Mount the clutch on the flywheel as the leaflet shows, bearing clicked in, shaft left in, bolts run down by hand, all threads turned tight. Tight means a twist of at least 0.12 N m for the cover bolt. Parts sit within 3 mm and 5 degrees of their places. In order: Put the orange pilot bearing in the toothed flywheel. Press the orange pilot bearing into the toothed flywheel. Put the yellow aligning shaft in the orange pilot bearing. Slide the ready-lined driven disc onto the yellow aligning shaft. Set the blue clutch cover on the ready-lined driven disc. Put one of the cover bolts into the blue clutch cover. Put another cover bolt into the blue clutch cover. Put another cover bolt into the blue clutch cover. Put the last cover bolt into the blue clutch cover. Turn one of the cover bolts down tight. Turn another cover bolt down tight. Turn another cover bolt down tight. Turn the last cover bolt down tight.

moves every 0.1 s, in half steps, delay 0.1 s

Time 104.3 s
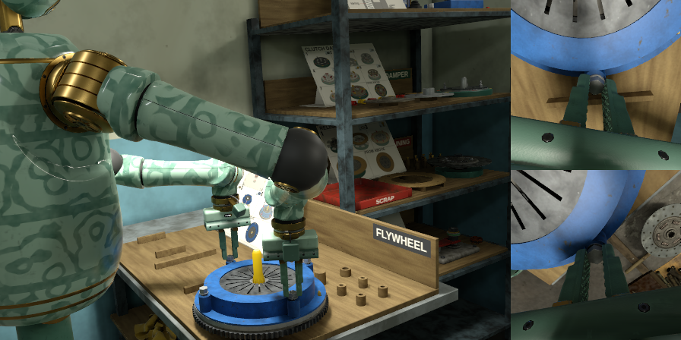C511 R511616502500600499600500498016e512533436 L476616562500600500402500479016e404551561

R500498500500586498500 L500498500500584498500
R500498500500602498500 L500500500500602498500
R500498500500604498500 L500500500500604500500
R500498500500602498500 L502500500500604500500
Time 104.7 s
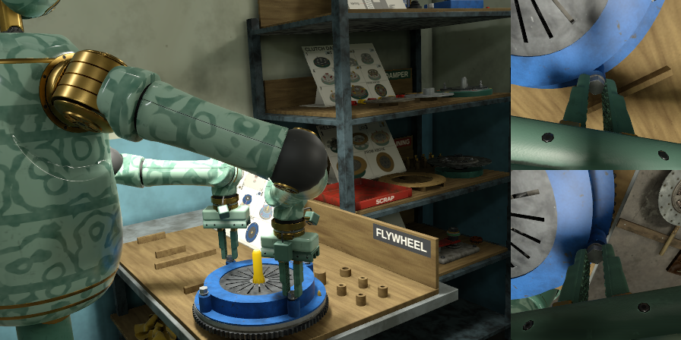C511 R511616502500600500579500439016e512534436 L476616562500600500409500541016e404550562

R500498500500604498500 L502500500500606498500e502492512
R500498500500606498500 L502500500500604498500
R500498500500604498500 L502500500500604498500
R500498500500604500500 L502498500500604498500
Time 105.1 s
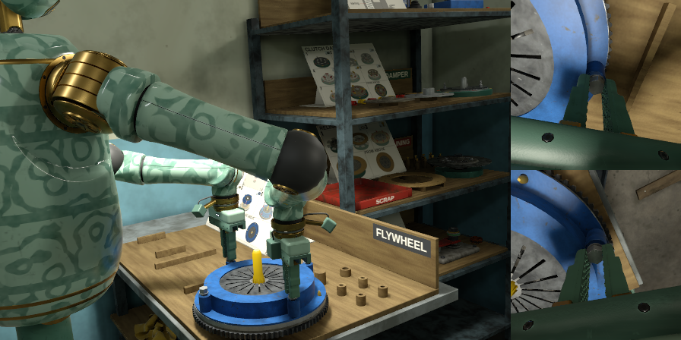C511 R511616503500600500520500402016e512534435 L476616562500600500458500591016e404549563

R502498500498602500500e503494504 L502498500500602498500
R502498498498604498500 L502498498500604498500
R502498498500604498500 L502498498500604498500
R502498498500606500500 L502498498500606498500
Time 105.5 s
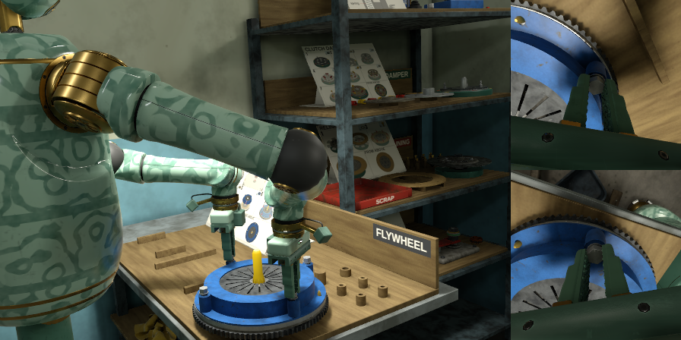C511 R511616503500600500444500417016e512534436 L476616562500600500535500594016e404548564

R500498498498604500500 L502498498500604498500
R500498498498604498500 L502498498500604500500
R500498498500604498500 L502498498500602500500
R500498498500604500500 L502498498498604498500
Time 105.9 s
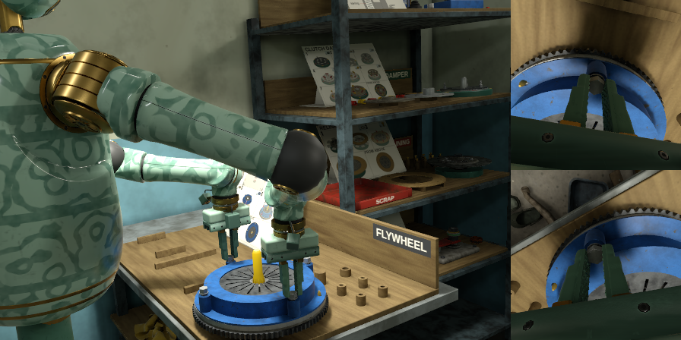C511 R511616503500600500400500494016e512534435 L476616562500600501596500529016e404548565

R500498498500602500500 L502498498498604498500
R500498498500602498500 L502498498500604498500e501492508
R500498498500604500500 L499498496500604498500
R500498498500606500500 L499498496500604498500
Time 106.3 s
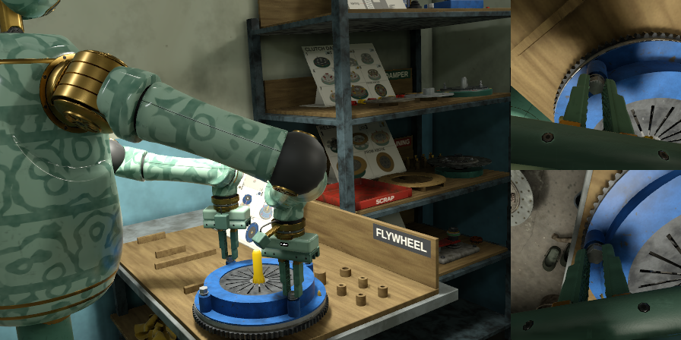C511 R512616503500600500419500559016e511535435 L476616562500600500592500461016e405547566

R500498498498604498500e503494504 L499498496500602498500
R500498498498606498500 L500498498500606500500
R500498498500604500500 L500500498498604500500
R500498498500604500500 L500500498498606500500
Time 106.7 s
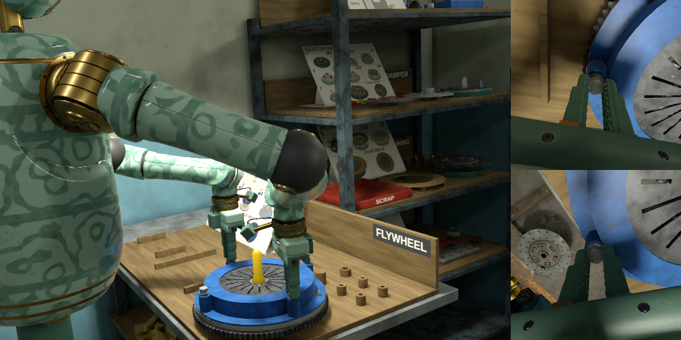C511 R512616503500600500488500599016e512534436 L476616562500600501535500406016e405546566

R498498498500596498500 L500498498500598498500
R498498498500560498500 L500498498500560498500
hold
R498498500500502500500 L500498498500502500500
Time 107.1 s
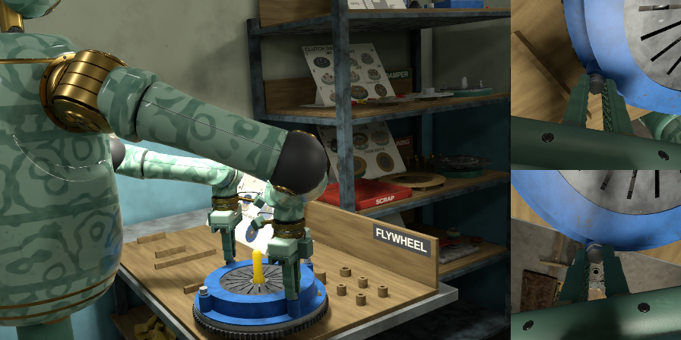C511 R512616502500600500551500586016e511535435 L476616562500600500470500405016e405546566

hold
hold
R498498500500500500510 L500498498500500500510
hold
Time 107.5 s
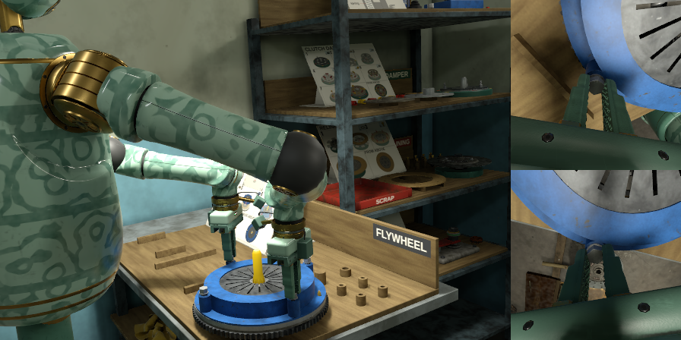C511 R512616503500600500552500585026e511535435 L476616562500600500469500405024e405546566

hold
R500500498
R500500498500492500500 L498500500500492500500
R500500500500456500500 L498500500500454500500
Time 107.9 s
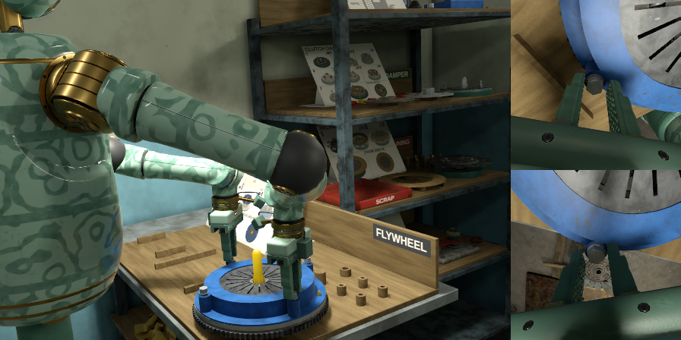C511 R512616502500600500551500586026e511535435 L476616562500600500470500405026e405546566

R500498500500416500500 L498500500500416500500
R500498500500400500500 L500500500500400500500
R500500500500396500500 L500500500500396500500e502498502
R500500498500396502500 L500498500500396500500
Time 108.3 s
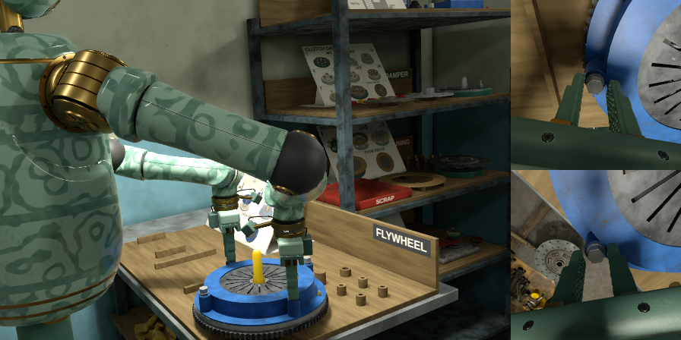C511 R512616503500600500480500598026e511535435 L476616562501600500542500409026e405546566

R500498498500398502500 L498498500500398500500
R498498500500396500500 L498500498500396500500
R498500500500396500500 L500500498500396500500
R500500500500396500500 L500498500500396502500
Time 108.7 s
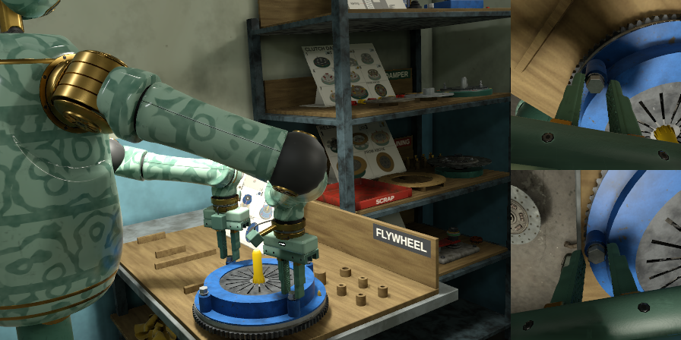C511 R512616502500600500416500554026e511535435 L476616562501600500594499467026e404547566

R500500500500396500500 L500498500500396502500
R498498500500396500500e503494504 L500500500500396500500
R498498500500396500500 L498500500500396500500
R500498500500396500500 L498500500500396500500
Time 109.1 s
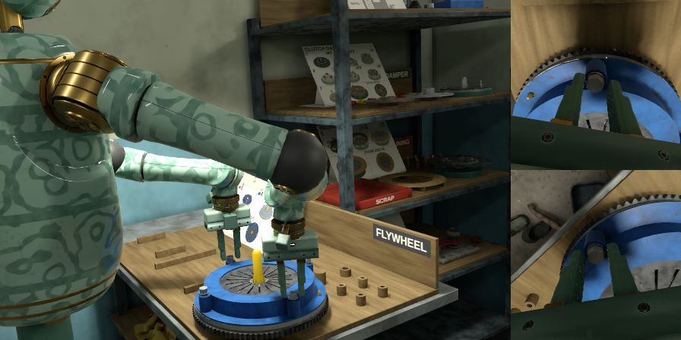C511 R511616503500600500403500476026e512534436 L476616562500600500589500545026e404548564

R500500500500396500500 L498500498500396500500e500500502
R500500498500398502500 L500498500500396500500
R500498498500396502500 L500498502500396500500
R500498500500396500500 L498500498500396500500
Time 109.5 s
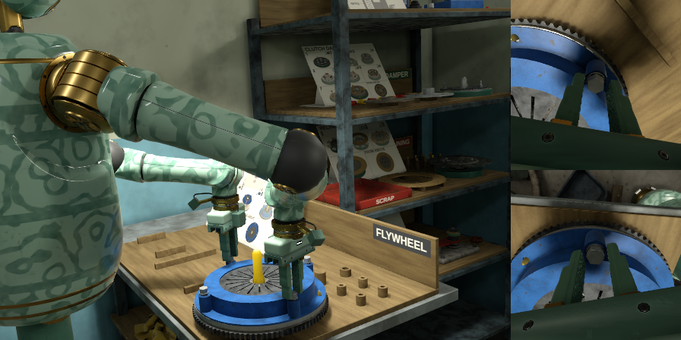C511 R512616502500600500450499414026e512534436 L476616562501600500529500596026e404548564

R500500500500396500500 L498498498500396502500
R500500500500394500500 L500498500500396502500
R500498500502396500500 L500500500500396500500
R498498500502396502500 L498500500500396500500
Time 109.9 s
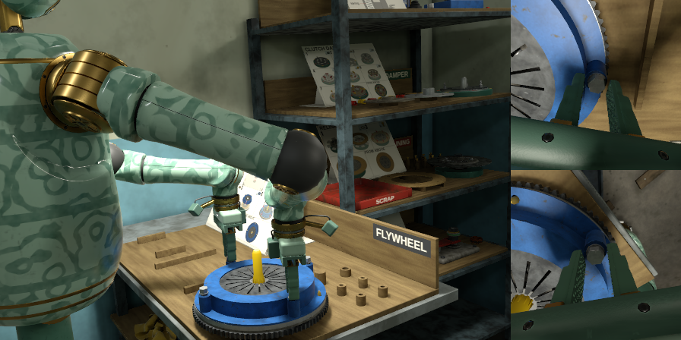C511 R512616502500600500527500404026e512534436 L476616562500600500451500587026e404549563

R498498500500396502500 L498498500500396500500
R500500500500396500500 L500498498500396500500e498504500
R500500500500396500500e504494501 L500500500500396500500
R500498498500396500500 L500500500500396500500
